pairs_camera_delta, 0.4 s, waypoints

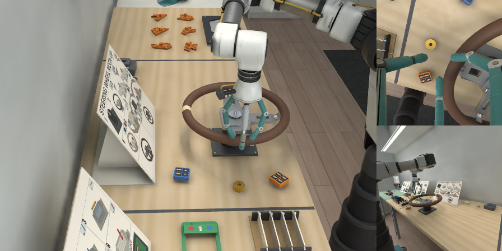R 155 40 1330, -2 82 58, 12 -57 81, 49, tips 0 -31 199, 27 16 199, -27 16 199. Base. Camera 957, 2 -82 -58

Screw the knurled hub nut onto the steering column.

position x=-2 y=+97 z=+30 rotation rx=+0.0 ry=-9.4 rz=-6.4 grip=-1 index index_x=+0 index_y=+1 index_z=+0 middle middle_x=+0 middle_y=+0 middle_z=+0 | base forward=+0 left=+0 turn_left=+0.0
